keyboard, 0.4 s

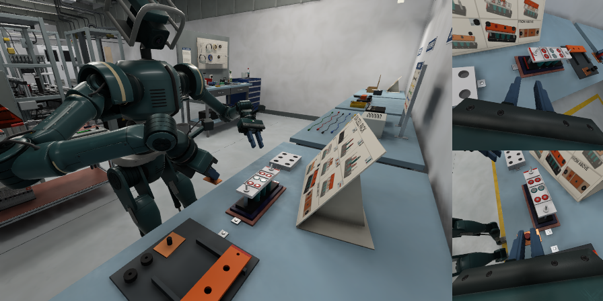R -37 282 509, 45 74 50, 75 -1 -66, 12. L 130 305 801, 22 60 -77, -89 -19 -40, 28. Base. Camera 428, 0 38 92, 100 -1 0

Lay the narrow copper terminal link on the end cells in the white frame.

R> d75 r1 w52 q1 x12
